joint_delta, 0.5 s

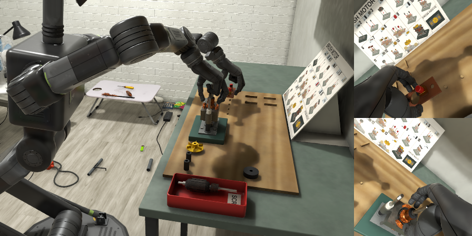R joints 128 10 -112 91 -99 74 -87, 563 8 141, 1 0 -100, 98 -19 1, 40, tips 15 19 124, 24 74 125, 6 74 125, -10 41 64, -22 39 59. L joints 95 46 -81 78 71 -60 24, 669 265 68, 3 -1 -100, -98 19 -3, 33, tips 14 -21 124, 24 -68 126, 6 -69 124, -10 -43 56, -22 -42 51. Torso joints 192. Base. Camera 452 -1085 601, 0 90 -44, 100 1 2

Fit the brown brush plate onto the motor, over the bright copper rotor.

R526502518480532518466501t500500500i500500500m500500500r500500502l501500500 L522492505530493465535485t501483497i499508498m500507497r500501500l501500500 B500500500
